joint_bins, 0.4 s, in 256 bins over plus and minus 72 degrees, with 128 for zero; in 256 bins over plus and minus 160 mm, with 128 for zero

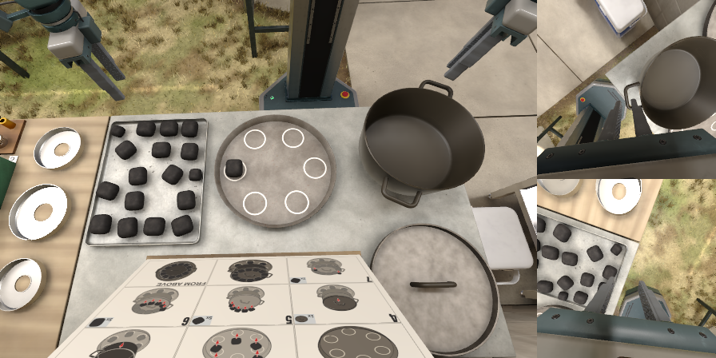R joints 42 102 -48 117 97 -78 97, 381 -584 930, 4 4 -100, -98 -18 -5, 55. L joints 101 56 -93 139 -80 81 -35, 407 205 967, 0 -14 -99, 88 -47 7, 22. Torso joints 656. Camera 824 -205 1426, -34 -2 -94, 2 100 -3

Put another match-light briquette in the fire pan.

150 120 110 129 125 122 140 109 128 128 128 128 128 128 128 44 128
